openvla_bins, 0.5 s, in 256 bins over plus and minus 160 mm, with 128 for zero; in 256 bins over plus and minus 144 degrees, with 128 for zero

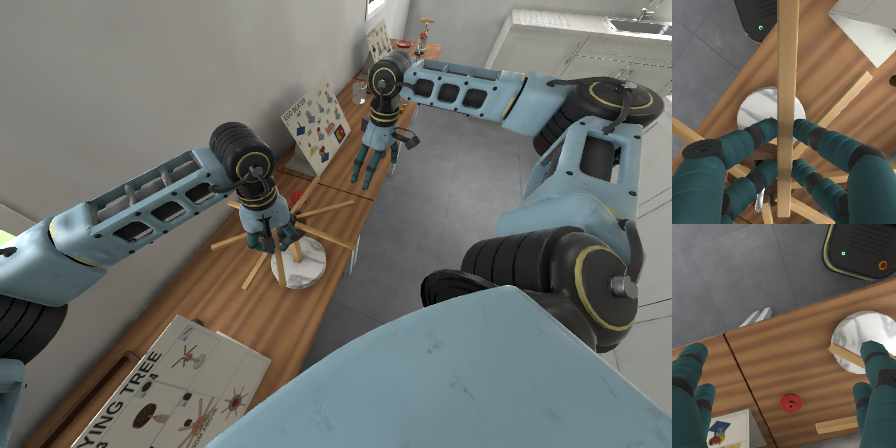R 104 -148 597, 0 59 81, -65 61 -44, 112, tips 18 -66 131, 19 67 131, -19 66 131, -19 -66 131. L -129 36 483, -1 59 81, -96 23 -18, 6, tips 19 12 130, 19 -10 130, -19 -11 130, -19 12 130. Base. Camera 738, 0 -58 -81

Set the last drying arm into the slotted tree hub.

128 128 128 128 128 128 255 128 128 128 128 128 128 128 128 128 128 128 128 144 134 149 128 127 126 0 128 128 128 128 128 128 128 128 128 128 128 128 128 128 128
